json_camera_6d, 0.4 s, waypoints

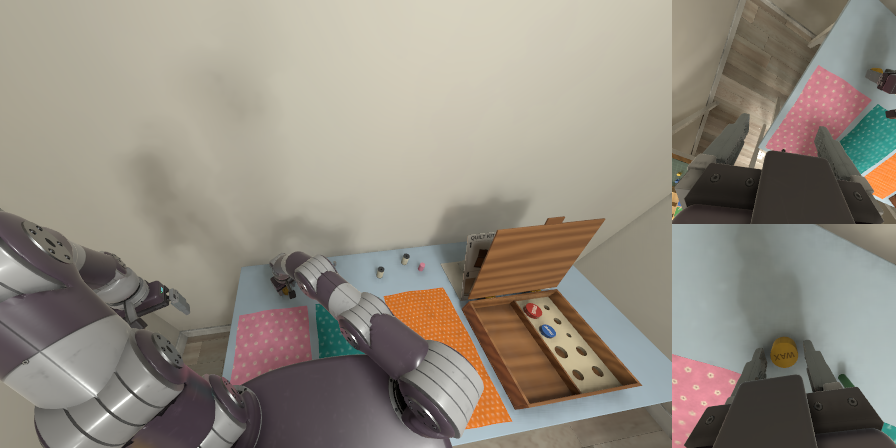R -215 277 970, -9 60 79, 76 -47 45, 53. L -450 245 586, -1 69 73, 89 -33 32, 94. Base. Camera 927, 0 -69 -72
{"right": {"position": [-0.215, 0.277, 0.970], "rotation": [-0.642, -0.643, 0.419, 0.762, -0.471, 0.445], "gripper": 0.053}, "left": {"position": [-0.450, 0.245, 0.586], "rotation": [-0.463, -0.647, 0.606, 0.886, -0.334, 0.320], "gripper": 0.094}, "base": [0.000, 0.000, 0.000]}

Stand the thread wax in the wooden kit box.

{"right": {"position": [-0.216, 0.281, 0.974], "rotation": [-0.641, -0.648, 0.412, 0.762, -0.471, 0.445], "gripper": 0.048}, "left": {"position": [-0.450, 0.245, 0.586], "rotation": [-0.463, -0.647, 0.606, 0.886, -0.334, 0.321], "gripper": 0.094}, "base": [-0.001, 0.001, 0.000]}
